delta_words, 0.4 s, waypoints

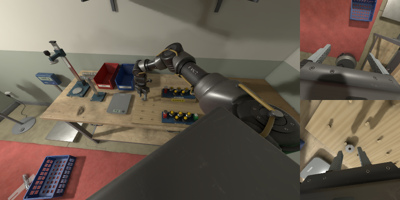R -65 643 558, 0 100 0, 82 0 -57, 44. L -866 485 -126, -1 100 1, 9 -1 100, 110. Base. Head -32 52. Camera 701, -1 78 63, 100 1 0

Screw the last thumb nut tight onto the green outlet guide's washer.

R down 29 tipaway 0 L away 1
